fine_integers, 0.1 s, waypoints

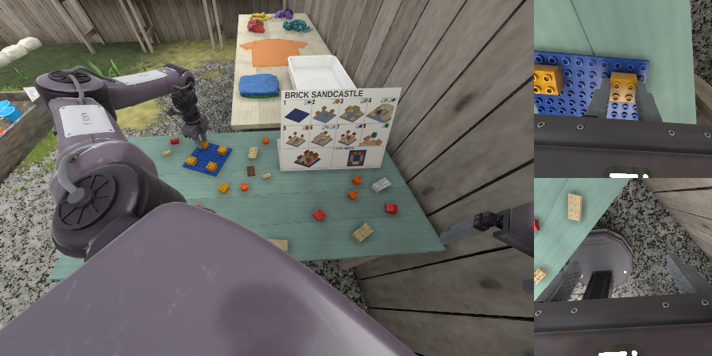R 390 -211 268, 0 0 -100, 0 -100 0, 110. L 375 635 30, 0 0 -100, 94 35 0, 30. Base. Head 39 55. Camera 108 46 597, 44 36 -82, 63 -78 0
38985,-21053,26813,-31414,16,42,11000,37466,63522,3045,-17964,-25759,14,3030,0,0,0,6837,9672

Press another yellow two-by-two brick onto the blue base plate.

38995,-21035,26828,-31410,16,29,11000,37431,63515,3274,-17904,-25791,52,0,-32,4,10,6661,9660
